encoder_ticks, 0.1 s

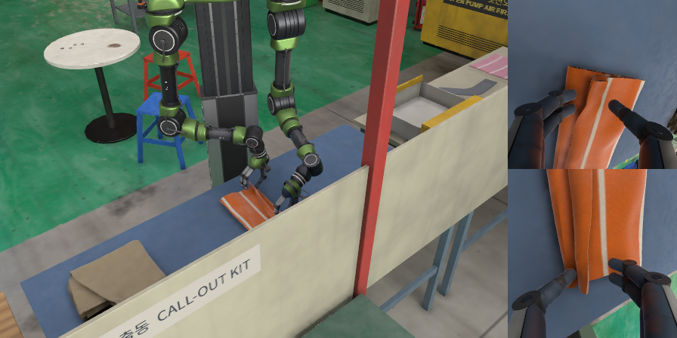R joints -70 -12 100 8 -75 134, 207 36 51, 22 -37 -90, 36 -83 43, 45, tips 0 -32 145, 12 31 146, -12 31 146. L joints 10 -14 91 68 -68 89, 416 125 51, 17 -39 -90, 48 -77 42, 45, tips 0 32 145, 12 -31 147, -12 -31 146. Torso joints 768. Base. Camera 1834 -191 1367, -79 12 -60, 18 98 -4
1250,1909,3184,2143,1193,3569,45,0,-32,145,12,31,146,-12,31,146,2161,1883,3089,2824,1277,3062,45,0,32,145,12,-31,147,-12,-31,146,768,0,0,2048

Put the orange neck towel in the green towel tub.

1243,1917,3185,2166,1204,3573,45,0,-32,145,12,31,146,-12,31,146,2181,1874,3117,2784,1254,3082,45,0,32,145,12,-30,147,-12,-32,146,768,0,0,2048
